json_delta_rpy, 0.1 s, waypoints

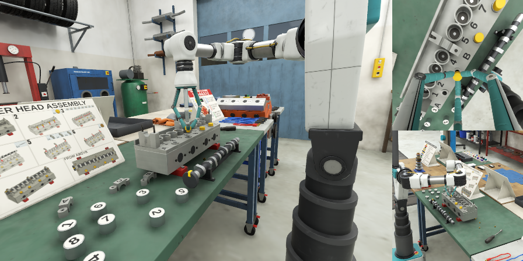R 453 -44 932, 0 -1 -100, -100 -5 0, 16, tips 0 -15 198, 12 8 198, -12 8 198. Base. Camera 42 538 1083, 53 -82 -23, -84 -53 -4

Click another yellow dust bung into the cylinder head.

{"arm": {"position": {"x": -0.3, "y": 0.9, "z": -11.6}, "rotation": {"roll": -0.2, "pitch": 0.0, "yaw": 0.0}, "grip": 0.13, "thumb": {"thumb_x": 0.0, "thumb_y": 24.5, "thumb_z": -9.7}, "index": {"index_x": -31.0, "index_y": -19.1, "index_z": -16.0}, "middle": {"middle_x": 31.6, "middle_y": -19.3, "middle_z": -16.0}}, "base": {"forward": -0.1, "left": 0.0, "turn_left": 0.0}}
